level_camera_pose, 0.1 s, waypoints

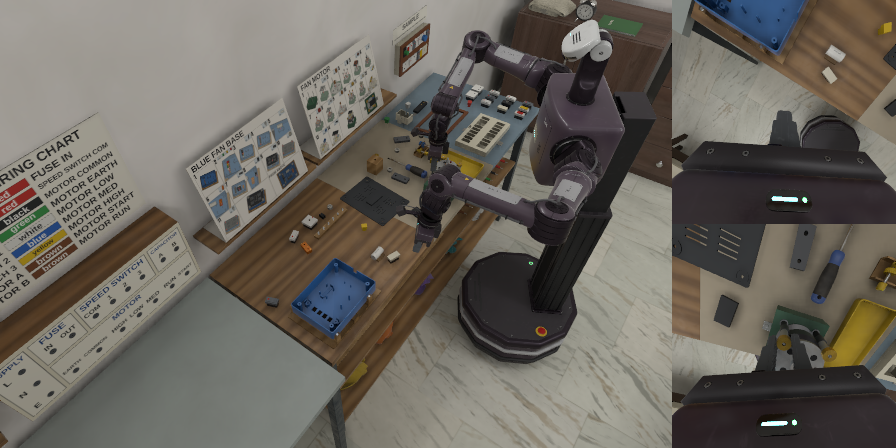R 302 1295 1401, -1 100 0, 26 0 96, 20. L 179 1203 930, -20 98 -4, 21 8 97, 0. Base. Camera 1440, -5 76 65, 100 6 0
R576824600499600500526500596020 L545801482480598496521508597000 B500500500

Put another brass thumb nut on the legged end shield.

R576824601500600500533500594000 L545801482479598497521508598000
